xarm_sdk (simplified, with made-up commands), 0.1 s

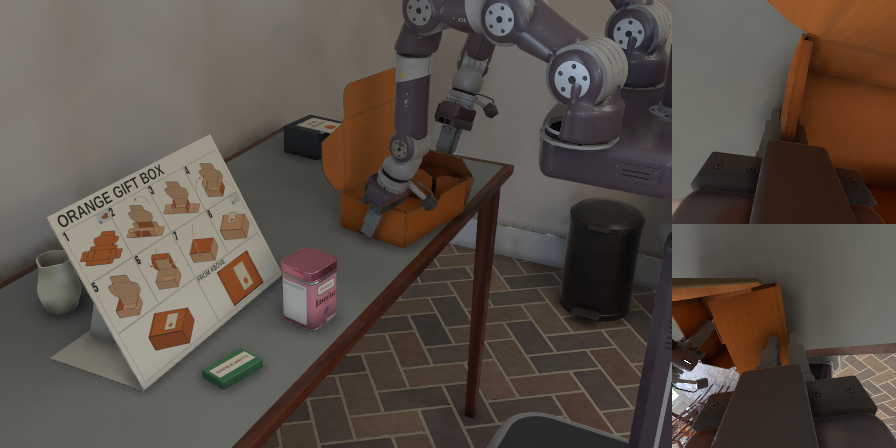R 440 -151 880, 12 36 -93, -11 -92 -37, 16. L 480 120 801, 38 -6 -92, -15 -99 0, 14. Base. Camera -266 1573 1579, 45 -78 -43, -87 -50 0
right.set_servo_cartesian([439.7, -151.5, 879.7, -158.2, -4.2, -8.7])
right.set_gripper_position(148)
left.set_servo_cartesian([480.3, 120.2, 801.1, 180.0, -22.8, -8.6])
left.set_gripper_position(124)
base.move(0.0, 0.0, 0.0)

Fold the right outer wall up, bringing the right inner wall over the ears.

right.set_servo_cartesian([441.1, -148.3, 880.9, -158.7, -3.9, -8.5])
right.set_gripper_position(150)
left.set_servo_cartesian([481.0, 120.5, 791.1, 179.9, -24.7, -8.5])
left.set_gripper_position(94)
